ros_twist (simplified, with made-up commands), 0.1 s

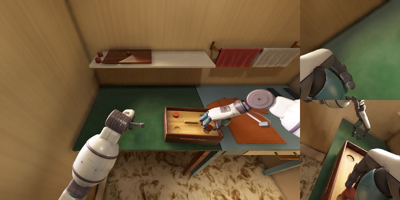R 520 -330 128, 0 2 -100, 22 98 2, 26, tips 21 34 153, 30 80 155, 6 81 155. L 580 117 50, 1 1 -100, -100 -5 -1, 17, tips 21 -39 153, 30 -76 154, 6 -77 154. Base. Head 0 46. Camera 187 0 682, 70 0 -72, 0 -100 0

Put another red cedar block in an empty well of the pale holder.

right_twist: {linear: {x: 0.010, y: -0.009, z: -0.023}, angular: {x: 0.00, y: 0.00, z: 0.00}}
right_gripper: {position: 0.011}
right_thumb: {thumb_x: 0.000, thumb_y: 0.000, thumb_z: 0.000}
right_index: {index_x: 0.000, index_y: 0.000, index_z: 0.000}
right_middle: {middle_x: 0.000, middle_y: 0.000, middle_z: 0.000}
left_twist: {linear: {x: 0.000, y: 0.000, z: 0.000}, angular: {x: 0.00, y: 0.00, z: 0.00}}
left_gripper: {position: 0.017}
left_thumb: {thumb_x: 0.000, thumb_y: 0.000, thumb_z: 0.000}
left_index: {index_x: 0.000, index_y: 0.000, index_z: 0.000}
left_middle: {middle_x: 0.000, middle_y: 0.000, middle_z: 0.000}
cmd_vel: {linear: {x: 0.000, y: 0.000}, angular: {z: 0.00}}
head: {pan: 0.00, tilt: 0.00}
